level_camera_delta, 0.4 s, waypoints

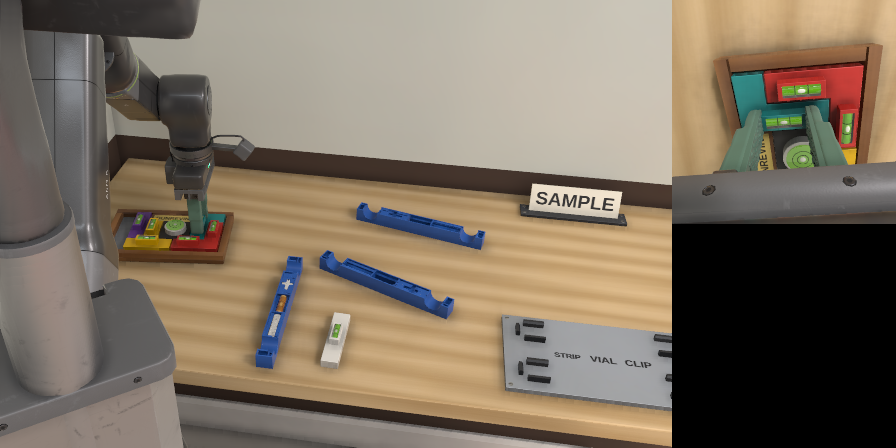R -221 723 1043, 0 100 0, -2 0 -100, 35. Camera 760, 1 57 82, 100 -2 0

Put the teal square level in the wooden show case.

R500502500500500500515
